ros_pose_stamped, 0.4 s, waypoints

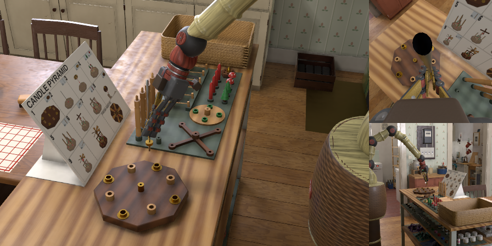R 682 62 171, 35 31 -88, 67 -74 1, 5. Base. Camera 365 1044 907, 18 -80 -57, -97 -23 2
pose: {position: {x: 0.6816, y: 0.0621, z: 0.1708}, orientation: {x: -0.906, y: -0.348, z: -0.225, w: 0.083}}
gripper: {position: 0.0046}
base: {forward: 0.0000, left: 0.0000, turn_left: 0.000}

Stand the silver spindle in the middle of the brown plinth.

pose: {position: {x: 0.6724, y: 0.1509, z: 0.1568}, orientation: {x: -0.880, y: -0.409, z: -0.221, w: 0.100}}
gripper: {position: 0.0000}
base: {forward: -0.0001, left: 0.0000, turn_left: 0.000}
